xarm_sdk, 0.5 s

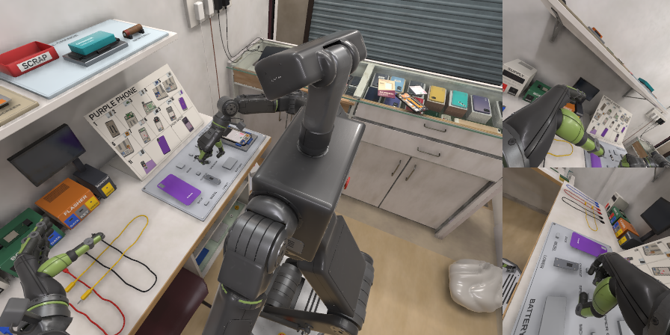R 411 -112 43, -5 8 -100, 36 93 5, 23, tips 16 21 107, 16 74 108, 6 44 73, -10 40 65, -22 39 59. L 386 375 309, 30 -94 -18, -95 -28 -11, 96, tips 15 12 123, 21 -106 124, 4 -106 125, -13 -107 122, -28 -104 102. Base. Camera -57 413 773, 33 -58 -75, -88 -48 -1
right.set_servo_cartesian([411.5, -112.4, 42.6, 176.9, -4.4, 159.1])
right.set_gripper_position(206)
right.move_thumb(16.0, 20.6, 107.2)
right.move_index(16.3, 74.3, 107.9)
right.move_middle(6.1, 43.7, 72.9)
right.move_ring(-9.9, 40.0, 65.3)
right.move_little(-21.5, 39.3, 58.8)
left.set_servo_cartesian([385.7, 374.7, 308.9, -148.5, -78.1, -104.6])
left.set_gripper_position(850)
left.move_thumb(15.0, 12.0, 123.1)
left.move_index(21.1, -105.7, 124.2)
left.move_middle(4.0, -106.2, 125.3)
left.move_ring(-12.6, -106.9, 121.5)
left.move_little(-28.2, -104.4, 102.2)
base.move(0.0, 0.0, 0.0)

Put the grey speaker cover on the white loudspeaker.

right.set_servo_cartesian([389.1, -54.6, 29.8, 179.0, -5.6, 179.0])
right.set_gripper_position(159)
right.move_thumb(16.3, 22.2, 106.2)
right.move_index(17.0, 69.0, 107.1)
right.move_middle(6.1, 43.6, 72.9)
right.move_ring(-9.9, 40.9, 64.8)
right.move_little(-21.2, 39.1, 58.7)
left.set_servo_cartesian([385.9, 375.8, 308.5, -148.2, -78.1, -104.9])
left.move_thumb(15.0, 11.9, 123.1)
